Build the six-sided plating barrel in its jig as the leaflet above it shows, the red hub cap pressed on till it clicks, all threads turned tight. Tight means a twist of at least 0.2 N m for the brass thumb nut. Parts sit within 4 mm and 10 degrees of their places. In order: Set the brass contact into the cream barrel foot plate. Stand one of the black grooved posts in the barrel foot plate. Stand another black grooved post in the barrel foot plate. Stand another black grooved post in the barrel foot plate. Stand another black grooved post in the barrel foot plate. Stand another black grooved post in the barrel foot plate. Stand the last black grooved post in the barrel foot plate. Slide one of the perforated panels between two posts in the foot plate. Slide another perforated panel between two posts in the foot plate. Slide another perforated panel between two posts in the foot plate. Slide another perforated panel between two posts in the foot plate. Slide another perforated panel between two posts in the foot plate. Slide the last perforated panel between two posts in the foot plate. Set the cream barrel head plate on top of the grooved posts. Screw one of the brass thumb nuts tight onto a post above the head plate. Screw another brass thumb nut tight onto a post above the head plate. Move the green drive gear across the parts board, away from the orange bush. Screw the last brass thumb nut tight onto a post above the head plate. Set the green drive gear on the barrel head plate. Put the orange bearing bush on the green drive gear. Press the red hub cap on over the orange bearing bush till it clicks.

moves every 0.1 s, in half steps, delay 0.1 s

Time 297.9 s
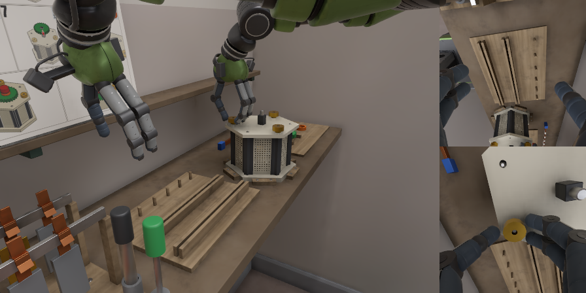C521 R508553433503600498583496444028t500476645i512522646m488522646e605482425 L463538357515598515428500570099t500559646i512442647m488443647e554485336

R503498499501426503500
R502500501499460502500
R502500501499484502500
hold
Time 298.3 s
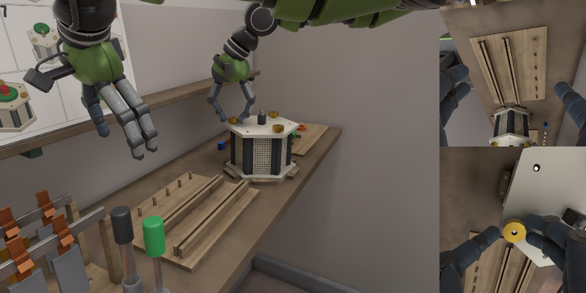C521 R507553433503600500598497482028t500476645i512522646m488522646e609483426 L463538357515598515428500570099t500559646i512442647m488443647e554485336

hold
Ri500499500
R504498500500502500500t500504500i500495500m500496500
R504498500500504500500
R504498500500508500500i500495500
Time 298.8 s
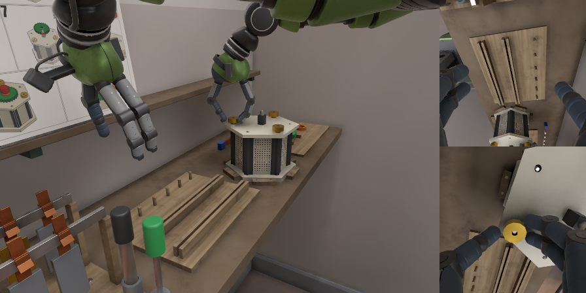C521 R508553433502600500598497482025t500478645i512520647m488521646e609483426 L463538357515598515428500570099t500559646i512442647m488443647e554485335

R503498499500512500500t500504500i500495500m500496500
R502498501500518500500i500495500m500496500
R502498501500532500500t500499500i500500499m500496500
R501498503500562500500t500505498i500495498m500496499
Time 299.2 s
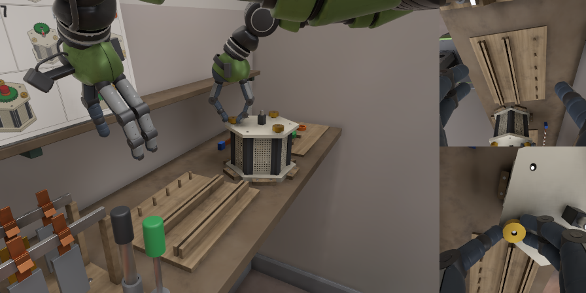C521 R508553434503600499597497474019t500481645i512517647m488518647e609483426 L463538357515598515428500570099t500559646i512442647m488443647e554485336

R501500503500594500500t500517493i500487495m500488495
R502500504500620500500t500527487i500479491m500480491
R502498504500634500500t500528486i500477490m500477490
R502498504502642501500t500527486m500477490
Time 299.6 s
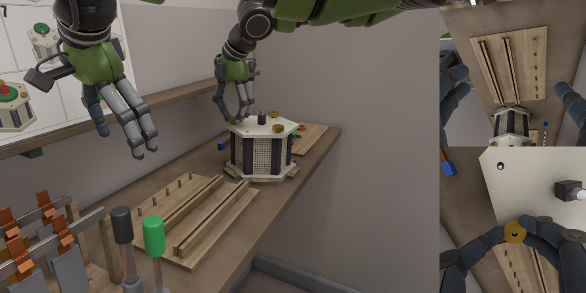C521 R508553434502600497560496420015t500483644i512514646m488517646e603481424 L463538357515598515428500570099t500559646i512442647m488443647e554485336

R505498503503646499500
R505498503503646499500t500525487
R506498501501646498500
R506498501501646498500
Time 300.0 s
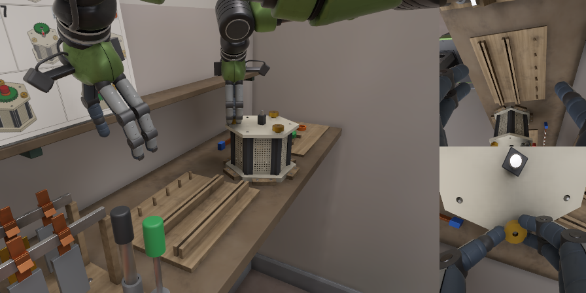C521 R508553434499600497488496401014t500484644i512515646m488517646e592476423 L463538356515598515428500570099t500559646i512442647m488443647e554485335

R506498501501646498500
R504498500501646498500
R504498500499646497500
R504498500499646497500
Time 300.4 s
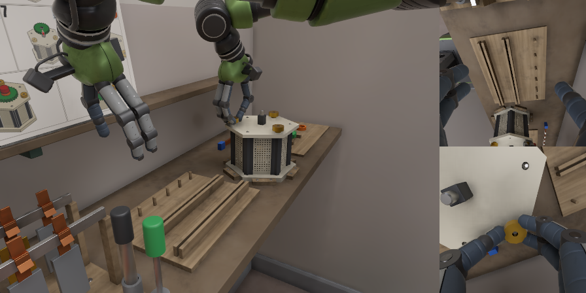C521 R509553433496600499411496454014t500484644i512515646m488516646e576466425 L463538356515598515428500570099t500559646i512442647m488443647e554485335

R504498500498648499500
R504498500498648499500
R503498499498648499500
R503498499497646498500
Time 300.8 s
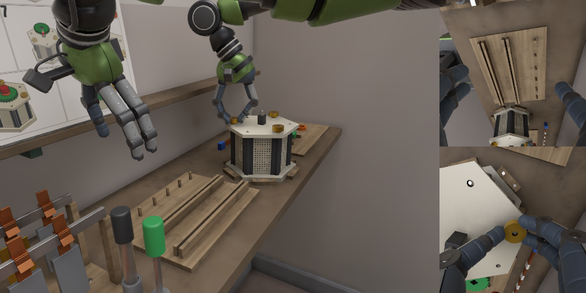C521 R509553433497600502404496529014t500484644i512515646m488516646e574464429 L463538356515598515428500570099t500559646i512442647m488443647e554485335

R503498499497646501500
R503498499497646501500
R503498499497646501500
R500498500496648502500
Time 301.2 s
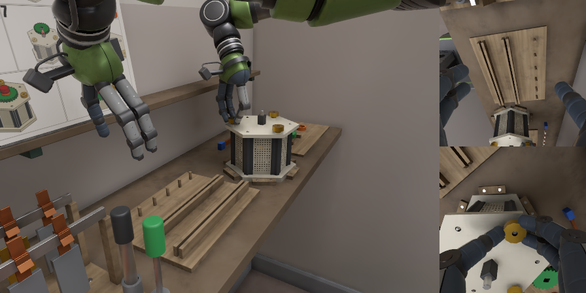C521 R508553433499600504460496592014t500484644i512515646m488516646e582470433 L463538357515598515428500570099t500559646i512442647m488443647e554485335

R500498500496648502500
R502498501498648503500
R501498503498646503500
R501498503498642503500
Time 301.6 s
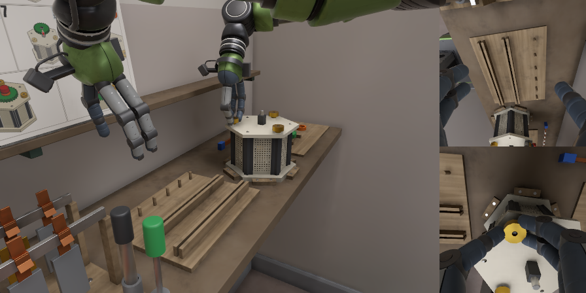C521 R507553433503600504545496589014t500484644i512514646m488516646e596478432 L463538357515598515428500570099t500559646i512442647m488443647e554485336

R502498504498638503500
R503498502500626504500
R505498503500608504500
R504498500500578504500m500477489
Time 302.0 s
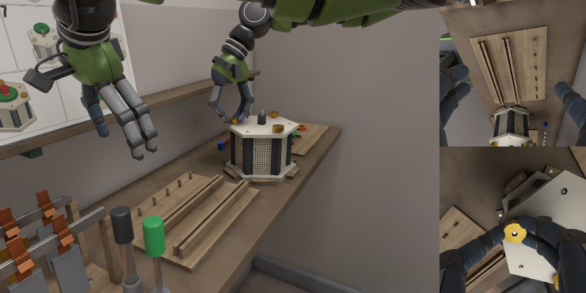C521 R507553433504600501595496529014t500484644i512514646m488516646e606482428 L463538357515598515428500570099t500559646i512442647m488443647e554485336

R504498500501544503500
hold
hold
hold
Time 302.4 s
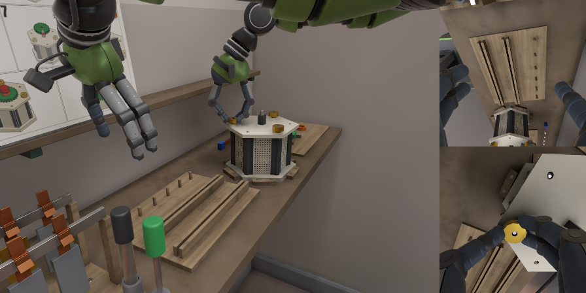C521 R507553433503600500600497503014t500483644i512514646m488516646e609483427 L463538357515598515428500570099t500559646i512442647m488443647e554485336

hold
R503496499499494502500t500513495i500489496m500488495
R503496499499486502500t500501500i500499500m500499500
R503496499500470500500t500499500i500501500m500501500
R501496498500452500500t500498500i500502500m500503500
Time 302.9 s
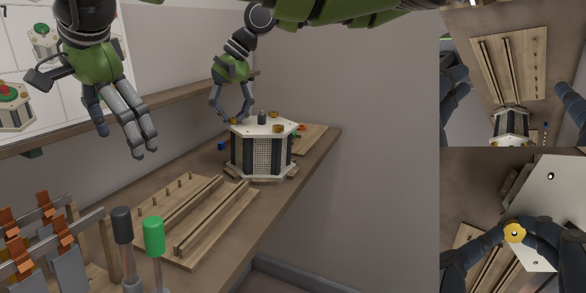C521 R508553433503600500600497506016t500482644i512515646m488516646e609483427 L463538357515598515428500570099t500559646i512442647m488443647e554485336

R502496497500422500500t500498500i500503500m500503500
R502496497500396500500m500503500
R502498497500376500500t500499499i500502499
R502498497499364502500t500499499i500501499
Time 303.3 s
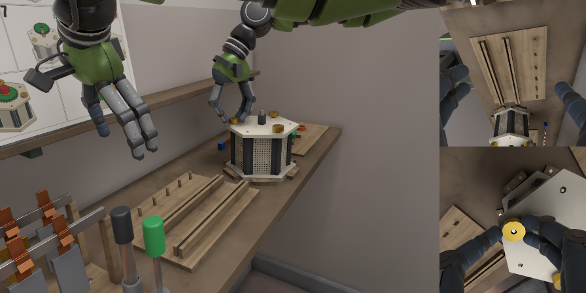C521 R508553433503600502589496545022t500479645i512518647m488520646e606482429 L463538357515598515428500570099t500559646i512442647m488443647e554485336

R503498499497358501500
R504496498497356501500t500501500i500499500
R504496500497356501500
R507498500498356499500t500500501i500502501m500501500
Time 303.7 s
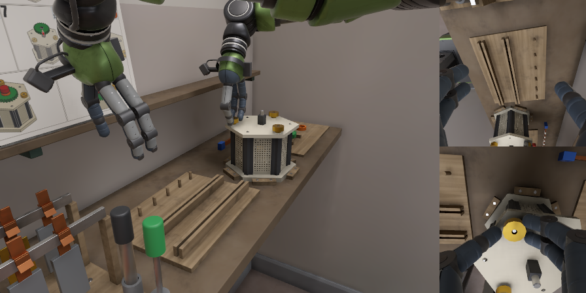C521 R508553432501600503516497599023t500479644i512519646m488521646e592476433 L463538357515598515428500570099t500559646i512442647m488443647e554485336

R507498500498356499500t500499501i500503500
R507498500500356500500m500501500
R508496503500358500500t500498501i500502500m500501500
R507496504501358498500
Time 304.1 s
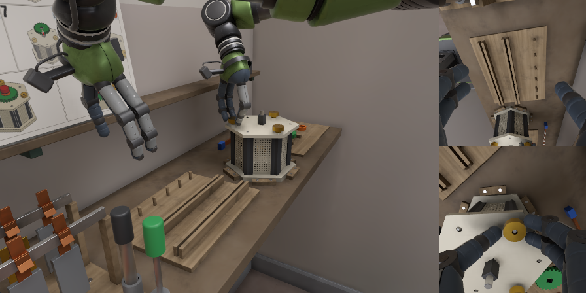C521 R508553433498600502444497583026t500479645i512522646m488521646e581470433 L463538357515598515428500570099t500559646i512442647m488443647e554485335

R507496504501358498500m500501500
R505496503501356498500t500499500
R503498502501356498500t500499500
R502498504501356498500
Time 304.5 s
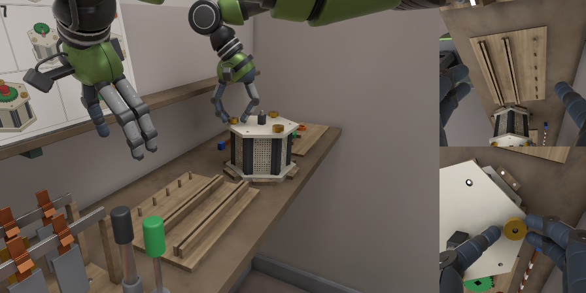C521 R509553434497600500400497501028t500477645i512522646m488522646e574464428 L463538357515598515428500570099t500559646i512442647m488443647e554485335

R502498504501356498500
R502498504500356500500
R502498504500358500500
R501498503502358501500
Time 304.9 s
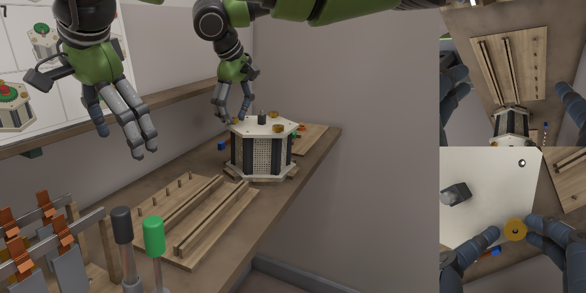C521 R508553434498600497435496424029t500477645i512522646m488523646e582471424 L463538357515598515428500570099t500559646i512442647m488443647e554485335

R499498502502358501500
R499498502502356501500
R500498500502356501500
R500498500502356501500
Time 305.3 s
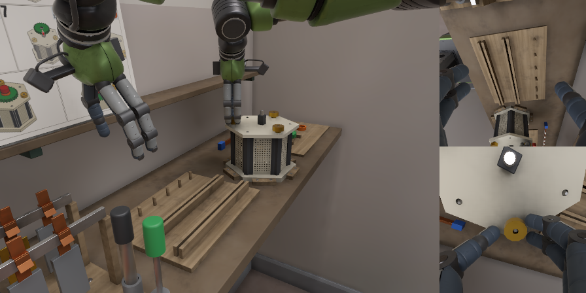C521 R508553434501600496515496401029t500477645i512522646m488523646e596478423 L463538357515598515428500570099t500559646i512442647m488443647e554485336

R501498498501362503500
R501500498501366503500
R504500498501380503500
R503500499501396503500
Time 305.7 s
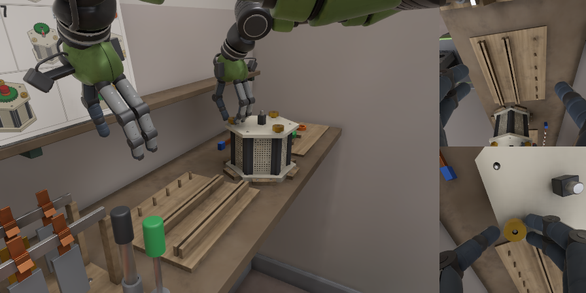C521 R508553434503600498577496437029t500476645i512522646m488523646e605482424 L463538357515598515428500570099t500559646i512442647m488443647e554485336

R502498501500428504500
R502500501499460502500
hold
hold
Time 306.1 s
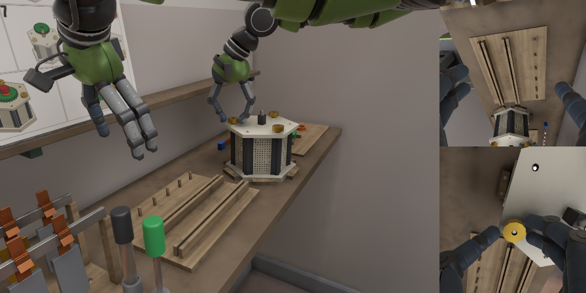C521 R508553433503600500598497481029t500476645i512522646m488523646e609483426 L463538357515598515428500570099t500559646i512442647m488443647e554485336

hold
hold
R503498502500502500500t500505500i500496500m500495500
R503496502500504500500
R503496502500508500500i500496500
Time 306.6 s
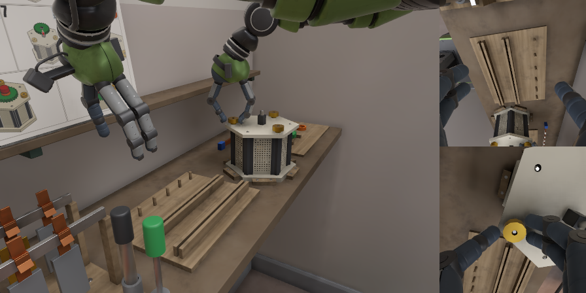C521 R508553433503600500598497482027t500477645i512522646m488522646e609483426 L463538357515598515428500570099t500559646i512442647m488443647e554485335

R503498499500510500500t500505500i500496500m500495500
R503498499500518500500t500499500i500496500m500499500
R502498501500532500500t500499500i500496500
R503498502500562500500t500507498i500497499m500494498
